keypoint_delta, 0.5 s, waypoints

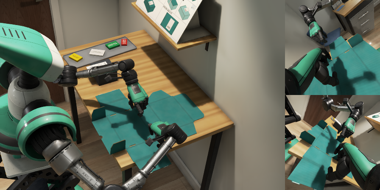R 76 1157 1014, -6 99 15, -42 -16 89, 31, tips 16 15 108, 16 79 108, 6 44 74, -10 40 66, -21 39 59. L -8 1151 1179, 4 100 -6, -49 7 87, 31, tips 16 -15 108, 16 -79 108, 6 -44 74, -10 -40 66, -22 -39 60. Base. Camera 1255, 1 66 75, 100 -2 0

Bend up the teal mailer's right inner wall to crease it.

R460530415492498509497497501t500500500i501500500m500500500r500500499l500500500 L550534386482494532487508524t500500500i500500500m500500500l500500500 B500500500
